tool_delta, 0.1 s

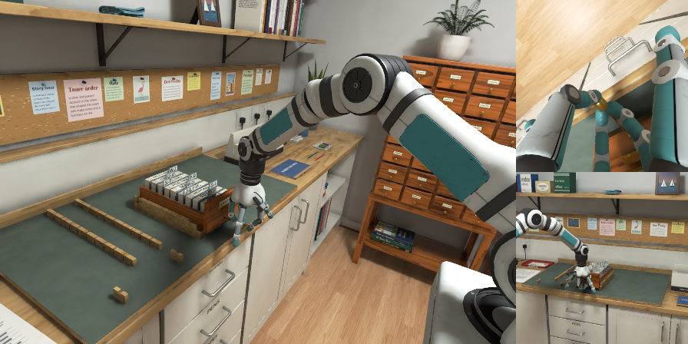R 16 541 853, -1 100 0, -85 0 53, 11, tips 0 -15 146, 96 -31 142, 8 11 145, -8 11 145, -100 -32 140. Base. Camera 1410, 4 39 92, 99 -10 0

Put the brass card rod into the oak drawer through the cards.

R500507499499500500489t500526482i500500500m490482486r512481485l500499499 B500500500
